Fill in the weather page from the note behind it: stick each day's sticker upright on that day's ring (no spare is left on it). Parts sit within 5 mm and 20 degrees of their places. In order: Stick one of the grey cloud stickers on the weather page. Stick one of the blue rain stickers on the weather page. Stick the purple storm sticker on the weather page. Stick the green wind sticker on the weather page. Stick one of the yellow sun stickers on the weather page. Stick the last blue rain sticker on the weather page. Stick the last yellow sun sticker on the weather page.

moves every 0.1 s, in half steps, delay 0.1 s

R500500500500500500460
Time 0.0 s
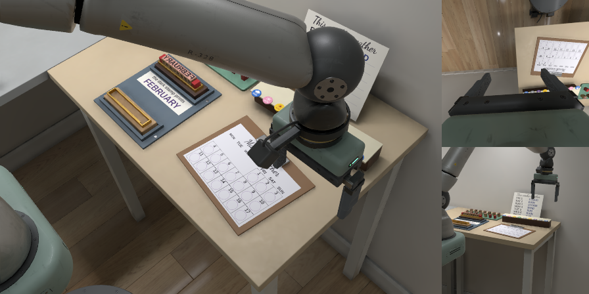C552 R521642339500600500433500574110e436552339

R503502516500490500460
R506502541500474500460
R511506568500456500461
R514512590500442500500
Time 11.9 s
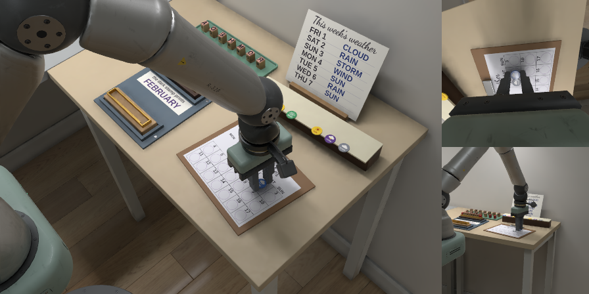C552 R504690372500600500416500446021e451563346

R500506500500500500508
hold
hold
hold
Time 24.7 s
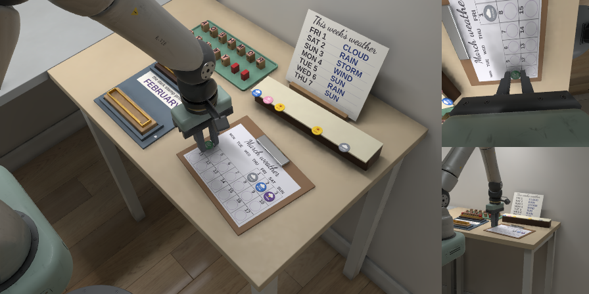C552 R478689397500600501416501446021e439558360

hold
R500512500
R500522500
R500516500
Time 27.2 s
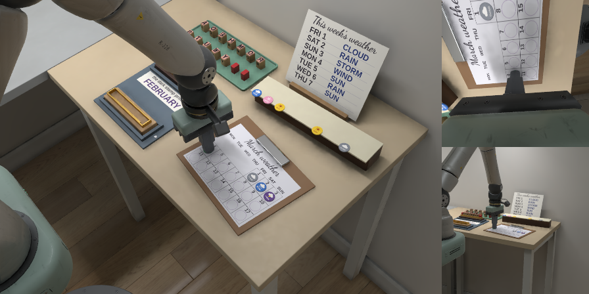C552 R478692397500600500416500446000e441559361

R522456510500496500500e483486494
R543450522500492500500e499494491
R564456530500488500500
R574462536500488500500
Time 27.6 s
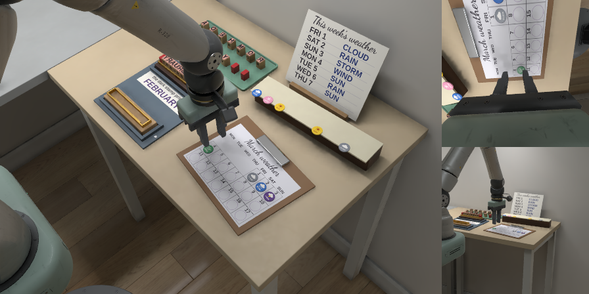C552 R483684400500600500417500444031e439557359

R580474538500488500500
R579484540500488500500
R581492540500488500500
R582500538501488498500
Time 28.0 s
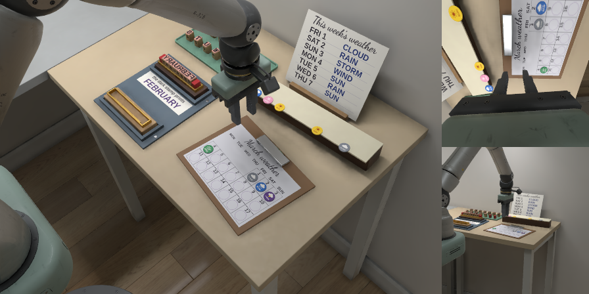C552 R500677408499600500423500436031e446563361

R573506533501490498500
R558510528501492498500
R532508516
R511502506500498500500
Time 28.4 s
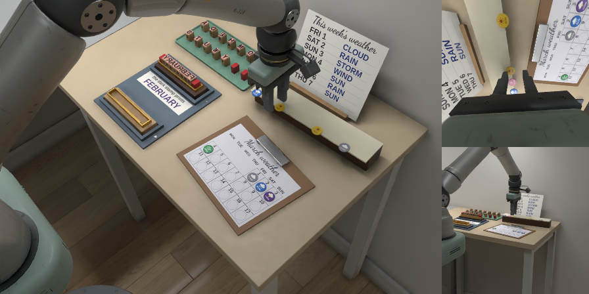C552 R516678415500600500428500430031e455574365

hold
hold
R500514500
R500524500
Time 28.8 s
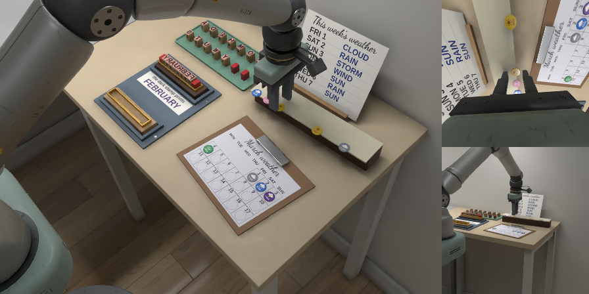C552 R517678415500600500429500429031e456575365

R500520500
R500506500
hold
R500500500500500500488
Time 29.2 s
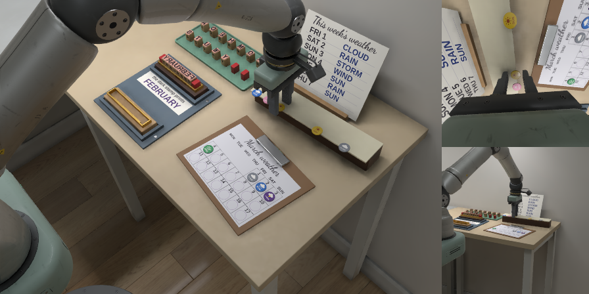C552 R517682416500600500429500430031e457577366

hold
hold
hold
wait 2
R500490500
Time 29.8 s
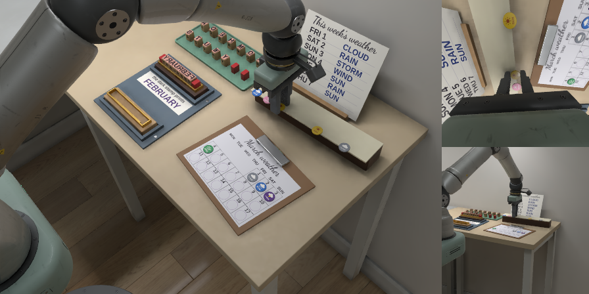C552 R517682416500600500429500430021e457577366

R497480497
R475482482500504500500
R449492464500510500500
R434500454500512500500
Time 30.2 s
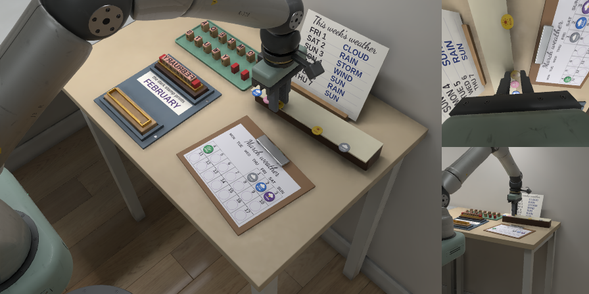C552 R515679414500600500428500430021e455574365

R429508450500512500500
R429516449500512500500
R429520449500512500500
R431524451500512500500
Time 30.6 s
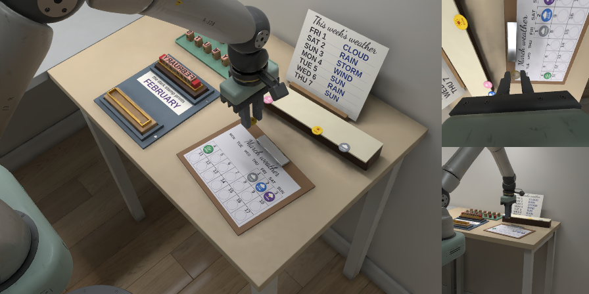C552 R499681404500600500422500437021e447563359

R432528454499512502500
R440530459499510502500
R455528466500508500500
R475516480
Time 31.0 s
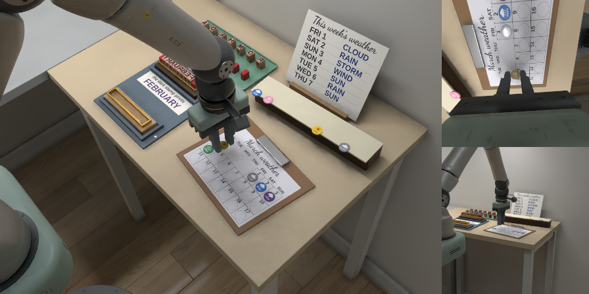C552 R485687394500600500417500444021e441558357

hold
hold
hold
R499514502
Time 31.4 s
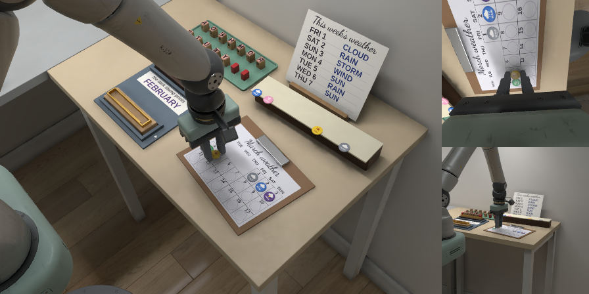C552 R482689391500600501416501446021e440557357

R499524502
R500518500
R500506500500500500508
hold
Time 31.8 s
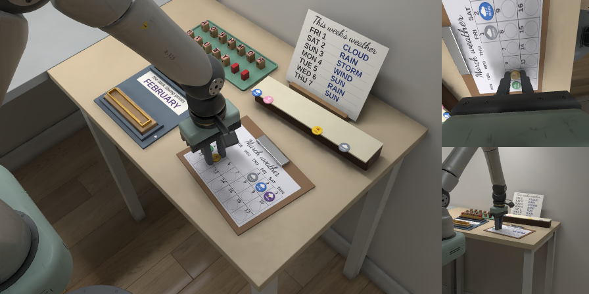C552 R482692391500600500416500446021e442559358

hold
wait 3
R500494500
R500488500
R500488500
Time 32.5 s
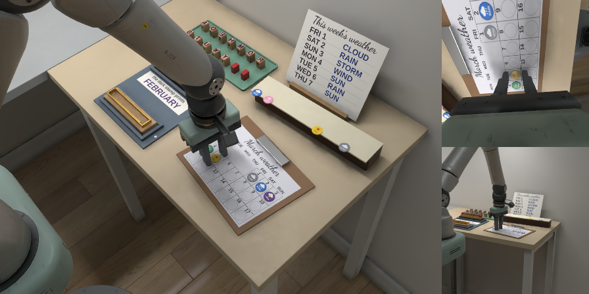C552 R482692391500600500416500446029e442559358

R500494500500500500471
R500500500
R500504500
R500508500
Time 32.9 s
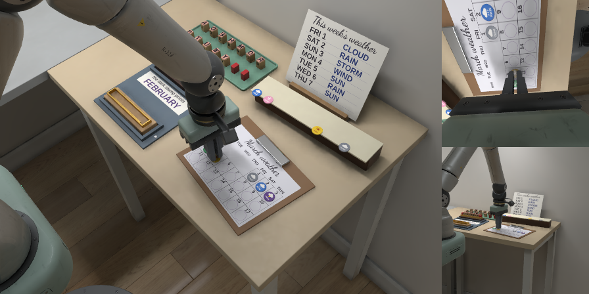C552 R481690391500600500416500446000e441558357

R502510501
R500512500
R500512500
R500512500
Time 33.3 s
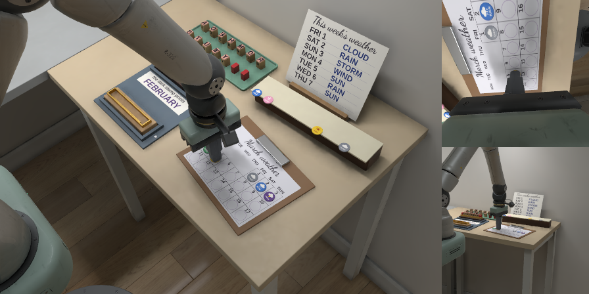C552 R482692391500600500416500446000e442559358

hold
hold
R500494500
R501474503500500500531
R511454521500496500500
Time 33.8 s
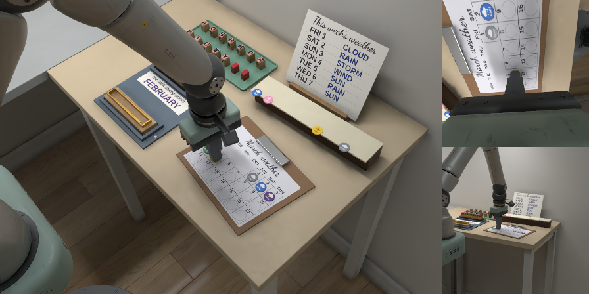C552 R482691391500600500416500446003e442559358

R527448542500492500500
R538456559500490500500
R543464569500488500500
R547474575500486500500
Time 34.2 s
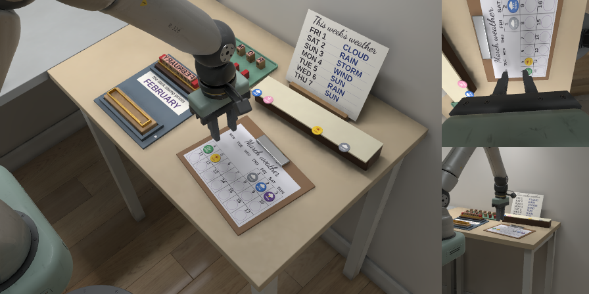C552 R488680401500600500419500441031e440557358

R549482575500488500500
R548492577500488500500
R548500577500488500500
R544506567500490500500
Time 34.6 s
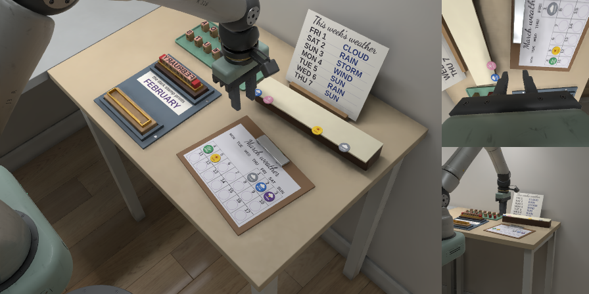C552 R499677418500600500426500433031e446565365

R536510554501492498500
R519508528
R505502508
R500500500
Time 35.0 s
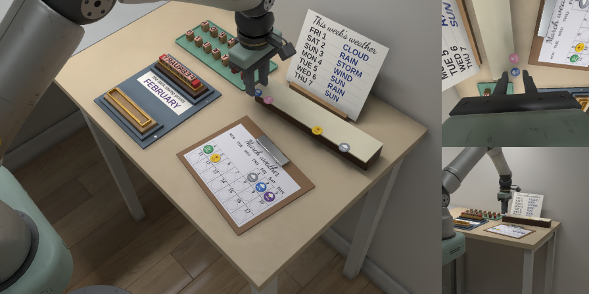C552 R505679427500600500429500430031e451573371

hold
hold
hold
R501512498
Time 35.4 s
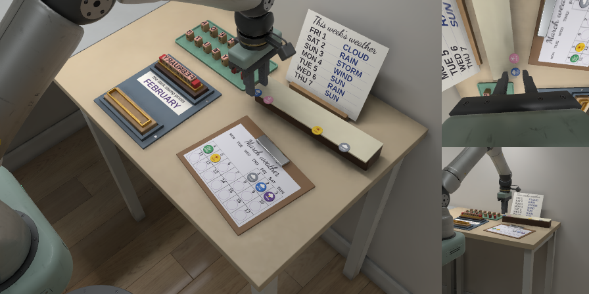C552 R505679427500600500429500430031e451573371

R501524498
R500520500
hold
hold
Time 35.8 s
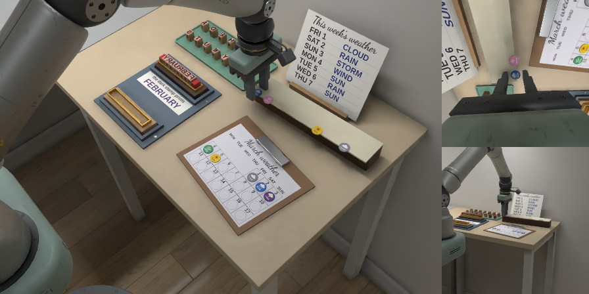C552 R505682427500600500429500430031e452575372

R500500500499498502488
hold
R500500500500500500500
hold
hold
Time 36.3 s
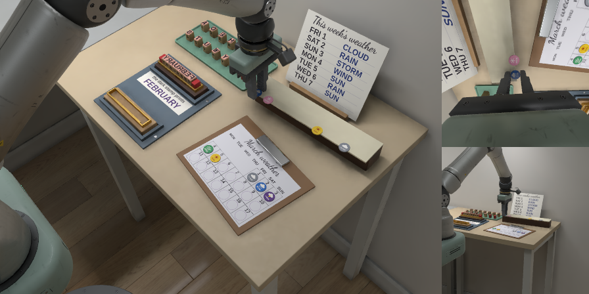C552 R505682427500600500429500429021e453575372

hold
R500490500
R498480495
R486482467500504500500
R473492439500510500500
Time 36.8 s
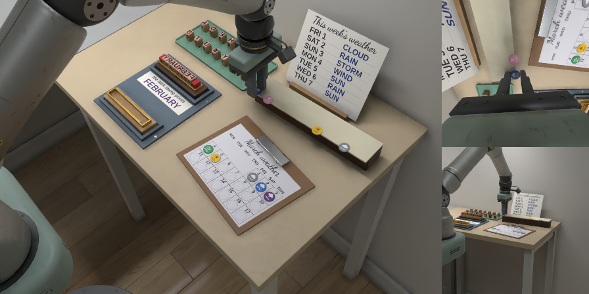C552 R505680427500600500429500429021e452574371

R465500421500512500500
R463508416500512500500
R461516413500512500500
R461520415500512500500
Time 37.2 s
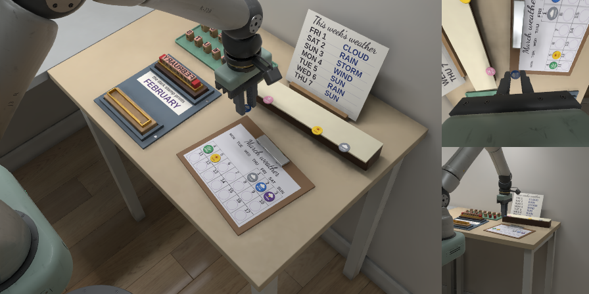C552 R498680411500600500424500435021e447564363

R461524415499512502500
R464528419499512502500
R469530429500510500500
R473528445500508500500
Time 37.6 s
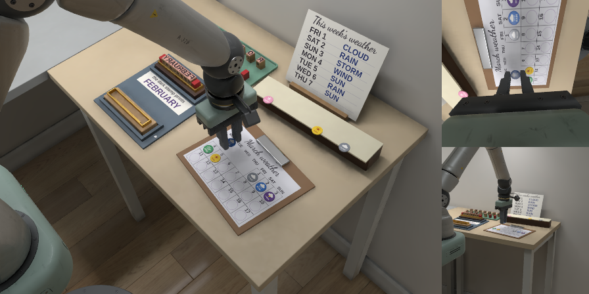C552 R489685393500600500418500443021e443558355

R485516471
R495504490
R501500498
hold
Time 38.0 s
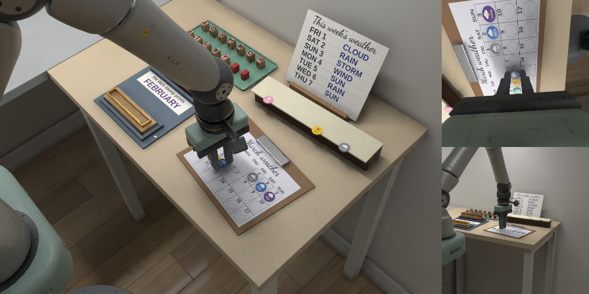C552 R485689385500600500416500446021e442557353

hold
hold
R499512502
R501524503
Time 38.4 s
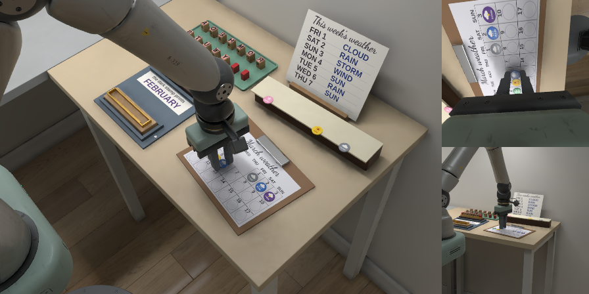C552 R485689385500600500416500446021e442557353

R502518501
R500506500500500500508
hold
R500500500
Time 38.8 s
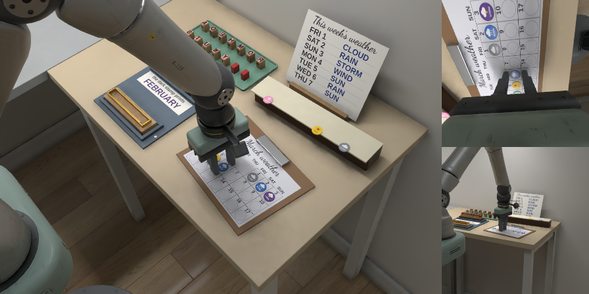C552 R485692385500600500416500446029e444559354

hold
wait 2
R500494500
R500488500
R500490500
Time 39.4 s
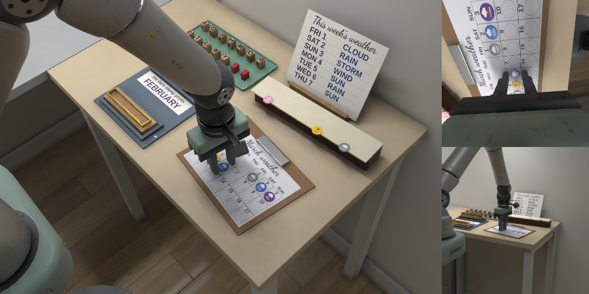C552 R486691385500600500416500446029e444559354

R500496500500500500471
R500500500
R500504500
R500508500
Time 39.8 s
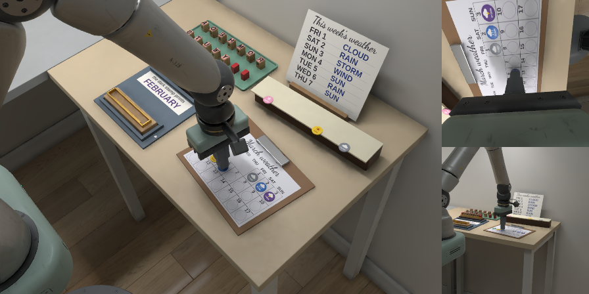C552 R486690385500600500416500446000e443558353

R500510500
R500512500
R500512500
R500512500
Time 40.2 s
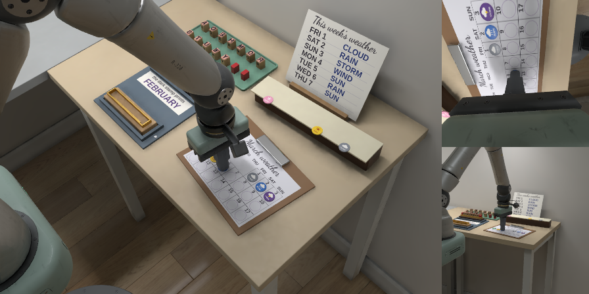C552 R485692385500600500416500446000e444559354

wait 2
R500494500
R504474501500500500531e482488498
R530454507500496500500
R558446517500492500500
